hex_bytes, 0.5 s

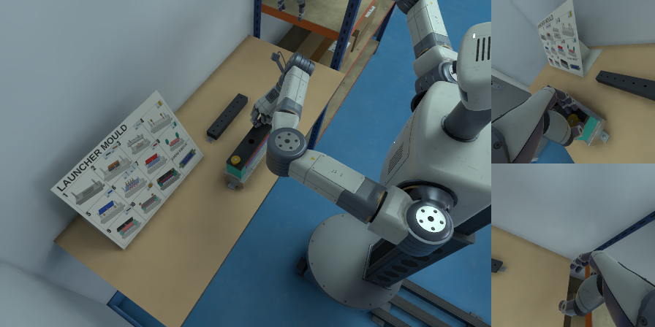R 157 723 1049, 0 100 0, -69 0 73, 67, tips 15 6 124, 24 88 125, 7 88 125, -10 40 66, -21 39 60. L 65 906 722, 0 100 1, 86 -1 51, 28, tips 21 -31 122, 23 -73 125, 6 -74 124, -10 -40 63, -21 -40 57. Base. Camera 1045, 0 86 51, 100 0 0

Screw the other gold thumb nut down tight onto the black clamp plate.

8008008008008008004E18008008008008008008008008008008008008008008007E381180680080471D9487BE8ED8288118068077FF81781680180181D7FB7FC823800800800
